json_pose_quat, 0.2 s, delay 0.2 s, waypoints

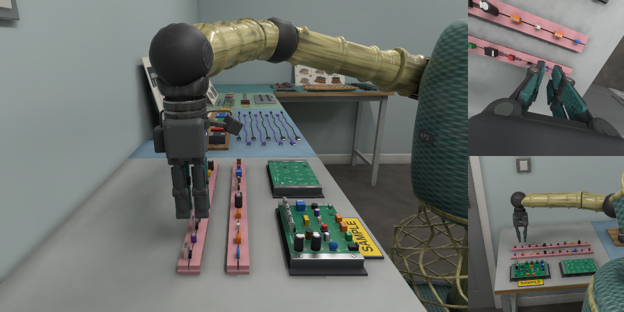R 774 294 84, -2 -1 -100, 5 100 -1, 16. Camera 729 772 327, -5 -95 -32, -100 5 -1
{"arm": {"position": [0.774, 0.294, 0.084], "rotation": [0.008, -0.027, -1.000, 0.004], "gripper": 0.016}}

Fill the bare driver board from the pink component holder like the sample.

{"arm": {"position": [0.792, 0.297, 0.061], "rotation": [0.001, -0.030, -1.000, -0.001]}}
